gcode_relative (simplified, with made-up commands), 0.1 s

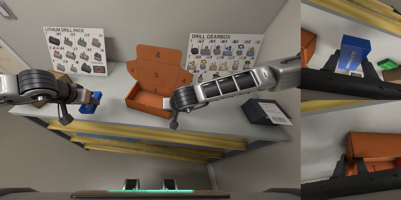R 410 -104 910, 46 0 -89, 1 100 1, 23. L 397 270 971, 45 0 -89, 1 100 0, 54. Base. Head 0 50. Camera 117 0 1321, 64 0 -77, 0 -100 0

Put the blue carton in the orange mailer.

T1 G91 G1 X0.0 Y-0.1 Z0.0 A0.0 B0.1 C0.5 S19.8
T2 G91 G1 X0.0 Y0.0 Z0.0 A0.0 B0.0 C0.0 S52.4
